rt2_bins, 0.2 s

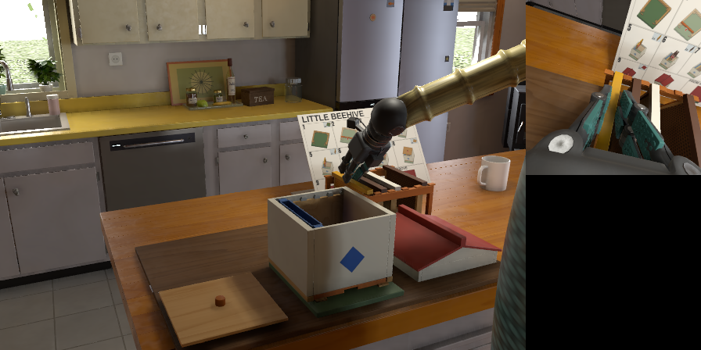R 891 -163 164, 67 0 -74, -1 -100 0, 18. Base. Camera -205 550 567, 88 -37 -30, -39 -92 -1

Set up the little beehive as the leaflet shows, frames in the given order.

0 128 128 153 127 128 128 226 128 128 128
